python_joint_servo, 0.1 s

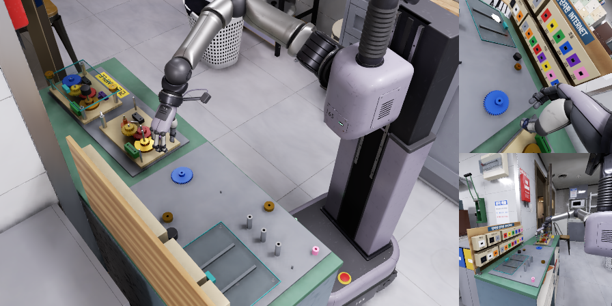R joints 130 65 43 106 -80 -40 4, 523 -216 107, 0 -1 -100, 87 50 0, 29, tips 13 19 104, 20 60 105, 5 60 106, -8 34 55. Torso joints 656. Base. Camera 845 648 1054, -35 -58 -74, -85 52 0
arm.servo_j([2.276, 1.128, 0.755, 1.844, -1.393, -0.705, 0.072])
arm.gripper.move(0.029)
arm.move_thumb(0.013, 0.019, 0.104)
arm.move_index(0.020, 0.060, 0.105)
arm.move_middle(0.005, 0.060, 0.106)
arm.move_ring(-0.008, 0.034, 0.055)
torso.move(0.656)
base.move(0.000, 0.000, 0.000)

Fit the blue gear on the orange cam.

arm.servo_j([2.226, 1.044, 0.697, 1.935, -1.556, -0.578, 0.299])
arm.move_thumb(0.012, 0.019, 0.104)
arm.move_index(0.020, 0.061, 0.105)
arm.move_middle(0.005, 0.061, 0.106)
